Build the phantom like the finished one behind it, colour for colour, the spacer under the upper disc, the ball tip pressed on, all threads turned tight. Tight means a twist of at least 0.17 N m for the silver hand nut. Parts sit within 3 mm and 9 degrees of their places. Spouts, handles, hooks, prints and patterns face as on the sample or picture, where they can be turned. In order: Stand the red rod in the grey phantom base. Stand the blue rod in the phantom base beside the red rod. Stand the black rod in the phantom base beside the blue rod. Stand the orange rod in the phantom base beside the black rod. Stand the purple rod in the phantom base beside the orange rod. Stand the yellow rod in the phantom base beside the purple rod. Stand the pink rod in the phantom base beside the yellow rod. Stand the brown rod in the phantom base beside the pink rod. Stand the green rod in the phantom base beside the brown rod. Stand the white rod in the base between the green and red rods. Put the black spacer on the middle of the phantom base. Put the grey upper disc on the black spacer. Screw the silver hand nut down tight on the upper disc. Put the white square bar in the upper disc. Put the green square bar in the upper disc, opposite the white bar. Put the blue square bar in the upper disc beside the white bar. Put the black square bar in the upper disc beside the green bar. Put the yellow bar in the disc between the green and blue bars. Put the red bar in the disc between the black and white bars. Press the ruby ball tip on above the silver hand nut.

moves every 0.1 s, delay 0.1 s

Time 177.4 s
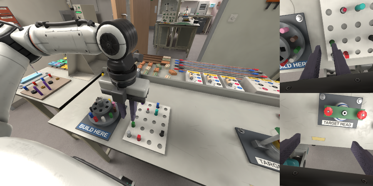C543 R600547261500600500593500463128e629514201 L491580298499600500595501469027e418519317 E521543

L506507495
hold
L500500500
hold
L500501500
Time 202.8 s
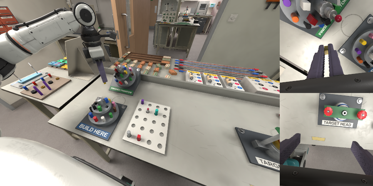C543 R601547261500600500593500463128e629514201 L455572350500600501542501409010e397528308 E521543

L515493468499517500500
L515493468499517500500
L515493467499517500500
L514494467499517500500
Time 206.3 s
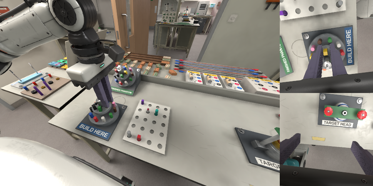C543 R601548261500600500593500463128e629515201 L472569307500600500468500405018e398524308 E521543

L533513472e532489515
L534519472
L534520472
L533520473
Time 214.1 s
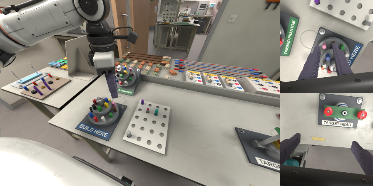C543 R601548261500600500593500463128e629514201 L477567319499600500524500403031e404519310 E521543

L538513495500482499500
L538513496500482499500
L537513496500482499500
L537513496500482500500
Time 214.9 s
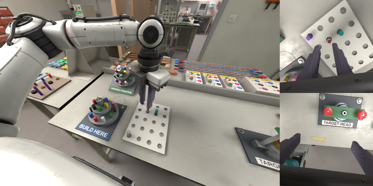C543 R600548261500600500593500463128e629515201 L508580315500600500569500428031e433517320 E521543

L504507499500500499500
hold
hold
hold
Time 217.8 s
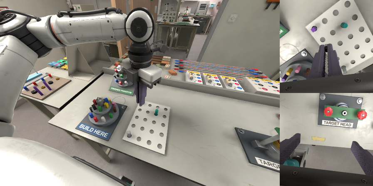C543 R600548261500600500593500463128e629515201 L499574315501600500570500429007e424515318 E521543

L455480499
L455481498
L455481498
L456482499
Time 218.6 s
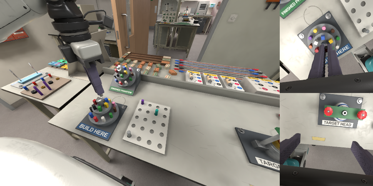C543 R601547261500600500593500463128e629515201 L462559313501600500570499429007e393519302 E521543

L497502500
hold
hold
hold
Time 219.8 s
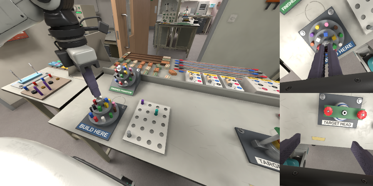C543 R600548261500600500593500463128e629515201 L459562314501600501570500429007e390521301 E521543

L499512500
L499514500
L498515500
L498515500
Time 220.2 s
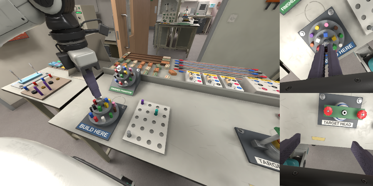C543 R600548261500600500593500463128e629515201 L459564314501600501570500429007e389521300 E521543

L498516500
L498518500
L498520500
L499501501499500501500
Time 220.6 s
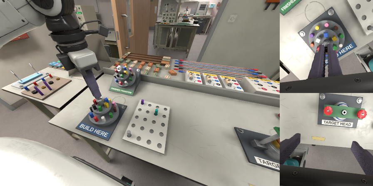C543 R600548262500600501593500463128e629515202 L459564314501600502570500429007e389522300 E521543

hold
L500501501
hold
hold
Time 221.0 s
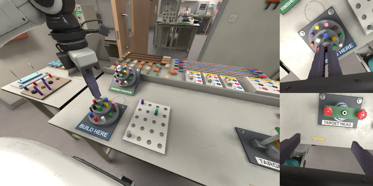C543 R601547261500600500593500463128e629515201 L459563313500600501570500429007e390521300 E521543

hold
L500501500499500500500
L500500500
hold
hold
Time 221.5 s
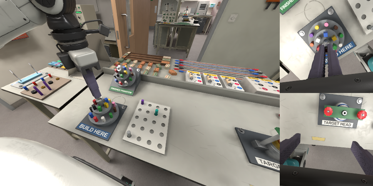C543 R600547261500600500593500463128e629515201 L459563313500600499570499429007e390521300 E521543

L500500500501500500515
hold
hold
hold
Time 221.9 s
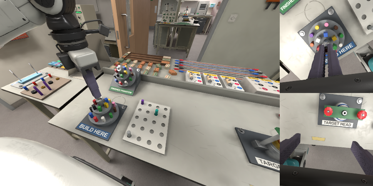C543 R600548261500600500593500463128e629515201 L459564313500600500570500429007e390521300 E521543

hold
hold
L500498500499499500500
L500490500499493500500
L500480500500487500500
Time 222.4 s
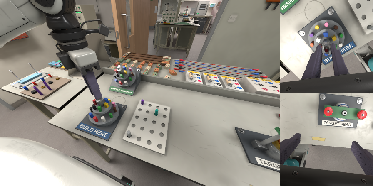C543 R600548261500600500593500463128e629515201 L459563313500600500570500429022e390521300 E521543

L497469501500485501500
L492462503500485501540e503481496
L485463505500485500540e496477487
L480468506500485500540e491476479
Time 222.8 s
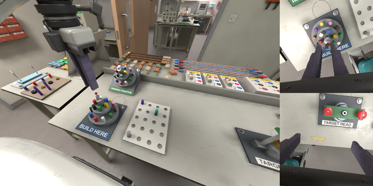C543 R600548261500600500593500463128e629515201 L458550314500600500584500446022e392515300 E521543

L482477505500485500540e492479479
L488485504501486500540e495485485
L494492502501492500540e498492493
L498498501500497500540e500497498
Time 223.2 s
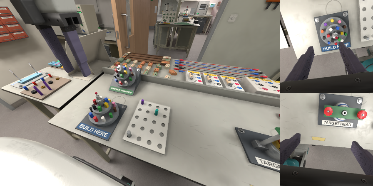C543 R600547261500600500593500463128e629515201 L450539316500600500594500466070e388507292 E521543

L500501500500500501537
hold
L500500500500500500500
hold
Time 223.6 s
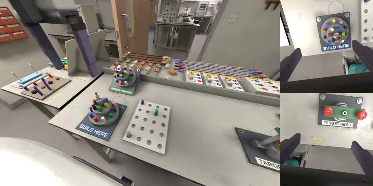C543 R600548261500600500593500463128e629515201 L450539316500600500595500468128e388506291 E521543

hold
hold
hold
hold
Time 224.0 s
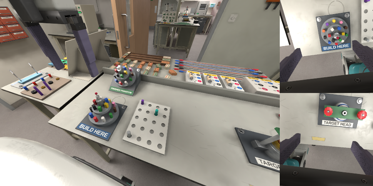C543 R600548261500600500593500463128e629515201 L450539316500600500595500469128e388506291 E521543

hold
hold
hold
hold
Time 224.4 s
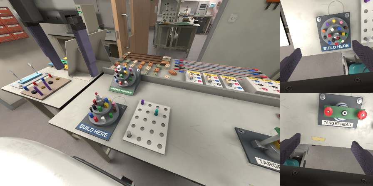C543 R600548261500600500593500463128e629515201 L450539316500600500595500469128e388506291 E521543

hold
hold
hold
hold
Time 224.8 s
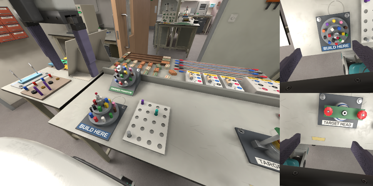C543 R600548261500600500593500463128e629515201 L450539316500600500595500469128e388506291 E521543

done
